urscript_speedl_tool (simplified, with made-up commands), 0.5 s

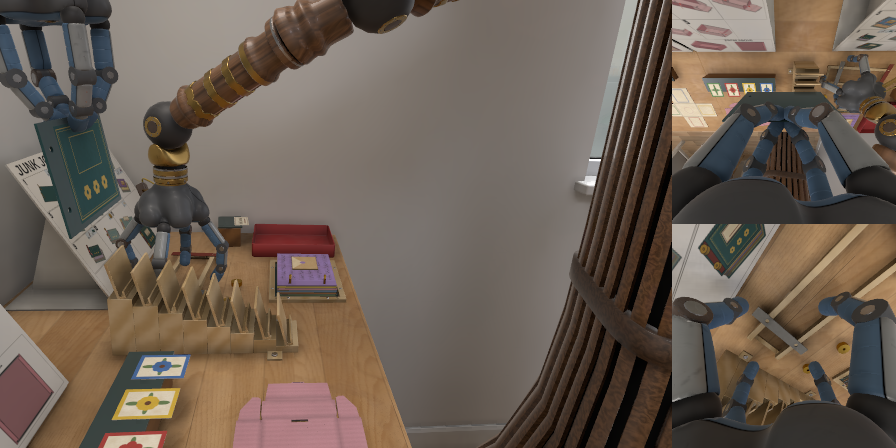R -289 382 826, 0 100 0, 100 0 6, 132, tips 0 -76 179, 75 0 179, 0 76 179, -76 0 179. L -323 68 583, 10 99 1, -79 7 62, 3, tips 0 11 178, 11 1 178, -1 -11 178, -12 0 177. Base. Camera 434, 2 30 95, 100 -6 0

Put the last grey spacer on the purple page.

right: speedl(in_tool([-0.007, 0.001, 0.018, 0.00, 0.00, 0.00]), a=5)
right: rq_move(82)
right: set_thumb([0.000, 0.000, 0.000])
right: set_index([0.000, 0.000, 0.000])
right: set_middle([0.000, 0.000, 0.000])
right: set_ring([0.000, 0.000, 0.000])
left: speedl(in_tool([0.000, 0.000, 0.000, 0.00, 0.00, 0.00]), a=5)
left: rq_move(255)
left: set_thumb([0.000, 0.000, 0.000])
left: set_index([0.000, 0.000, 0.000])
left: set_middle([0.000, 0.000, 0.000])
left: set_ring([0.000, 0.000, 0.000])
set_base([0.000, 0.000, 0.000])
